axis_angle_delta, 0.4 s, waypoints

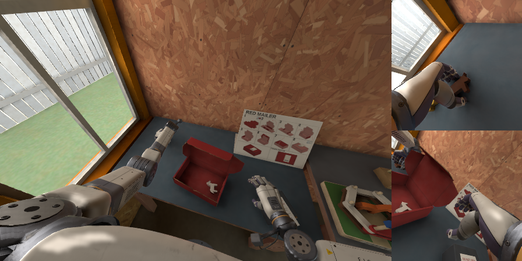R 391 -154 170, 49 19 -85, 80 31 52, 65, tips 15 7 124, 21 86 126, 4 86 125, -12 87 122, -27 89 109. L 652 410 17, -1 0 -100, -33 -94 0, 58, tips 15 -11 125, 21 -83 126, 4 -84 126, -12 -84 122, -28 -86 109. Camera 127 23 749, 67 20 -72, 28 -96 0

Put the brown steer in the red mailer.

right position: 0.0 0.0 0.0; gripper: 6.5; thumb: 0.0 0.0 0.0; middle: 0.0 -0.1 0.1; ring: 0.0 0.0 0.0; little: 0.0 0.0 0.0
left position: 0.0 0.0 0.0; gripper: 4.5; thumb: 0.0 -0.7 0.0; index: 0.0 0.6 0.0; middle: 0.0 0.7 0.0; ring: 0.0 0.6 -0.1; little: 0.0 0.5 0.0
